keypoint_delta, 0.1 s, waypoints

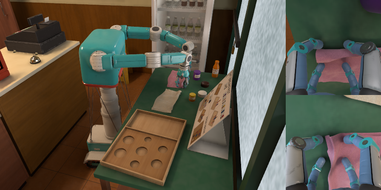R 258 828 1374, -4 100 0, -49 -2 87, 55, tips 0 -34 123, 34 0 123, 0 34 123, -34 0 123. L 304 824 1554, -5 100 2, 50 4 -87, 55, tips 0 34 124, 34 0 123, 0 -34 123, -34 0 123. Base. Camera 841, -2 55 83, 100 3 0

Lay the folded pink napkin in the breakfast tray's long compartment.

R500504499501499496497499504t500500500i500500500m500501500r500500500 L500505500498499504503500496t500500500i500500500m500500500r500500500 B499500501
